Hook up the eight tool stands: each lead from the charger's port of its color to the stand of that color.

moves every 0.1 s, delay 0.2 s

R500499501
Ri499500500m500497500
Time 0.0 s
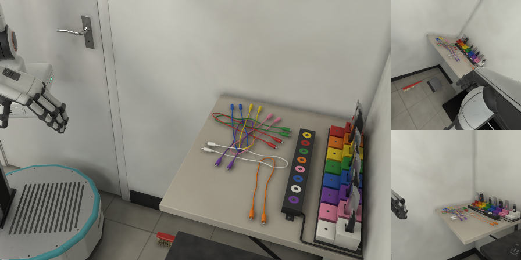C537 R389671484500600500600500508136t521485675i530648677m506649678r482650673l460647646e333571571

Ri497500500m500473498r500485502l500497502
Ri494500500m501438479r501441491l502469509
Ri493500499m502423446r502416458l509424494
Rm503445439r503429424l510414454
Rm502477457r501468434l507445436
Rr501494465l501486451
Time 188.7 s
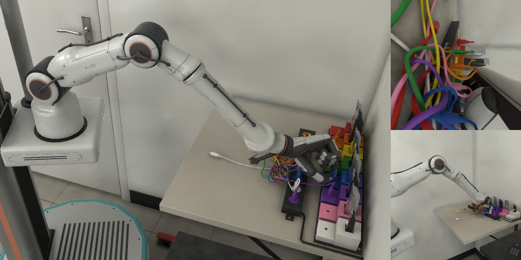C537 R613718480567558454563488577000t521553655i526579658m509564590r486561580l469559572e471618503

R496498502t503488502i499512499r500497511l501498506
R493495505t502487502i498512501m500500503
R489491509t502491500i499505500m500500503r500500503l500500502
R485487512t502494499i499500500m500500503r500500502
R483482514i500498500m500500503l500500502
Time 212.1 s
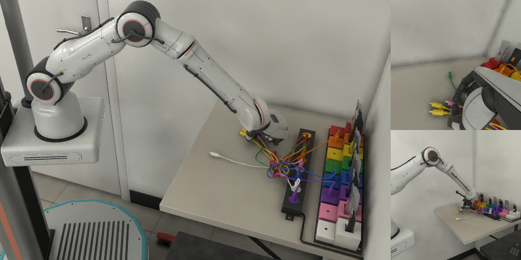C537 R563725540482591538590500544000t524549655i527575657m509565588r486562579l468560572e465606511

R503499500
hold
hold
hold
R501499500500504499500
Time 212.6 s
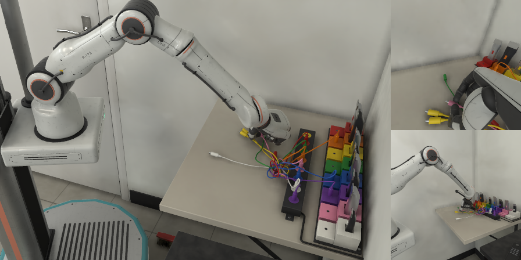C537 R566724540484591539593500537000t524549655i527575657m509565589r486562579l468560572e465606512

R504499500500508499500
R506498500500510500500
R507499500500512500500t502509496i501492495
R507499499499512500500t502511495i501490494
R508500499499513500500t502512495i502489494
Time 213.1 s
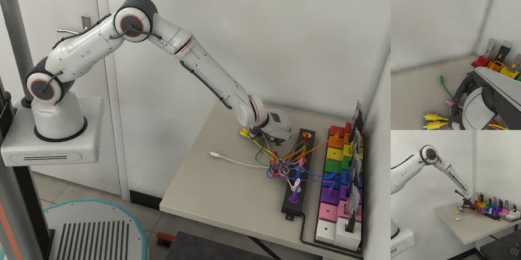C537 R568724540489591541597500526000t524549655i527575657m509565589r486562579l468560572e463604513

R508501498500513499500t502514494i502488493
R507504497500511499500t503515493i503486491
R505506498499509500500t503517492i504485490
R504506499499506500500t503515494i503486492
Rt502513494i502488493
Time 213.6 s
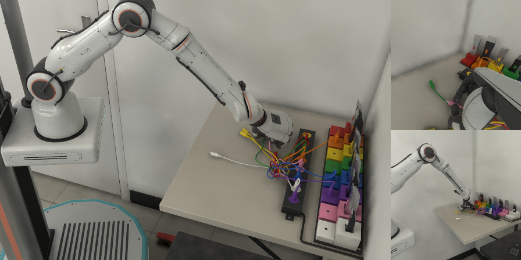C537 R574726539499591542600500502000t524550655i526575657m509565589r486562579l468560572e463602516

R500500499t502509496i502491495m500500499l501500500
R499500499t502510496
Rt502509497i502492496
Rt501510496i501491495
Ri501490495m500500501
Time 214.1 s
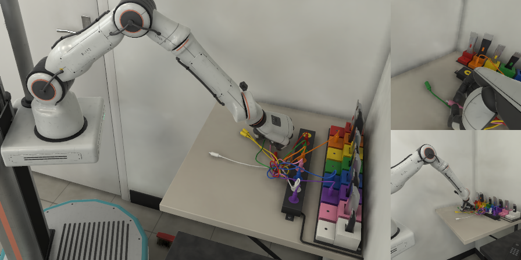C537 R574727539500591542600500500000t524550655i527575658m509565588r486562579l469560572e463603516

Rt501512495i502489494
Rt502513494i503488493
Rt502514494i503487492
Rt502516493i502485491
Rt502517492i501484490
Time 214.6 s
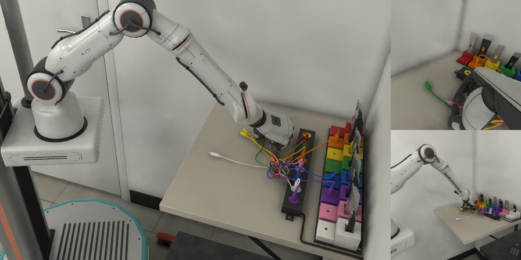C537 R574727539500591542600500500000t524550655i528576658m509565589r486562579l469560572e463603516

hold
hold
Rt503517492i501483489
hold
hold
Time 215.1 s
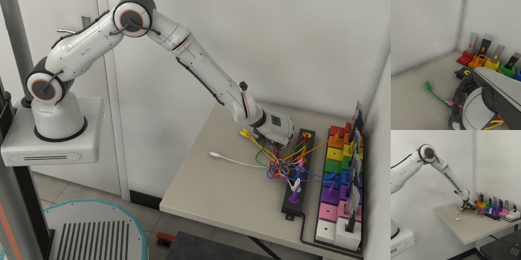C537 R574727539500591542600500500000t523550655i528576658m509565589r486562579l469560572e463603516

hold
hold
hold
Rt503515493i503487491m500499502r500499501l501499501
R499500500500500501500t502506496i501498495m500500503r500500504l501498505
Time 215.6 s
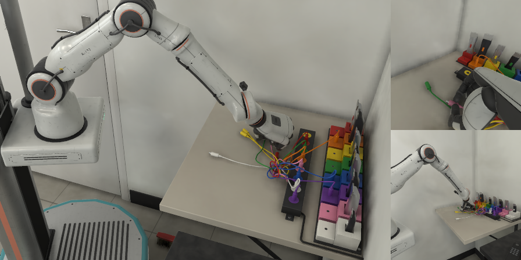C537 R574727539500591542600500500000t523550655i526576658m509565589r486562579l469560572e463603516

Rt501497499i499509498m500496510r500497511l501498507
R500499500501500499500t501494500i498512499m500498508r500496512l501498507
R500495500t501493501i498512500m500499506l500499504
R499491500i499506501m500500503r500499504l500499502
R499484500t500499500i500501500m500500503r500500502l500500502
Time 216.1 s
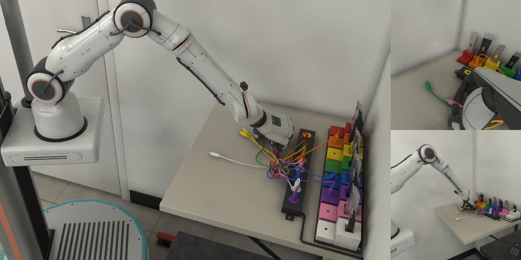C537 R574727539500591542600500500005t524547654i525586656m509561598r486557591l469557580e463603516

R499479500m500500503l501500502
R499473500i500499500m500500503l501500502
R499470501499500500500m500500503
R500470504499502499500m500500503l500499502
R502473508499503497500
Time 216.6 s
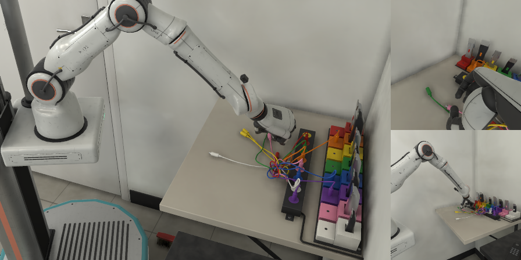C537 R574716539501591542600499499009t524544654i525589657m509561603r486557594l470557583e458597517

R504480514499507496500
R506488519499510496500
R506494521499513496500l501500501
R505498520500515497500
R504499519500516498500
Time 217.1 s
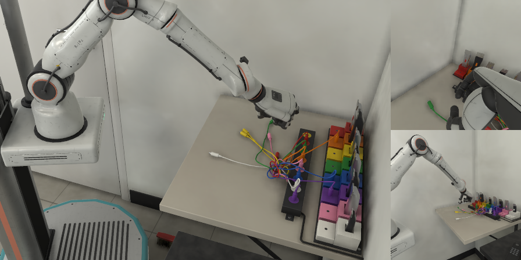C537 R578706546511591540599493487009t524545654i525589657m509561605r486557594l469556584e452591523

R503500517500516500500
R502500517501517500500
R501500518501518501500
R499500518501518502500
R498500517502517503500
